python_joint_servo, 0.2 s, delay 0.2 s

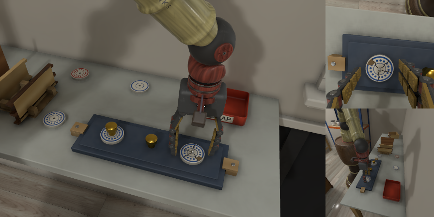R joints 16 32 24 80 0 45 -57, 656 -179 56, -1 0 -100, -66 75 1, 75. Torso joints 249. Camera 296 -459 585, 50 54 -68, 76 -65 3
arm.servo_j([0.281, 0.560, 0.412, 1.388, 0.004, 0.785, -1.003])
arm.gripper.move(0.075)
torso.move(0.249)

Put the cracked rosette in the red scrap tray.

arm.servo_j([0.281, 0.576, 0.422, 1.383, 0.004, 0.764, -0.858])
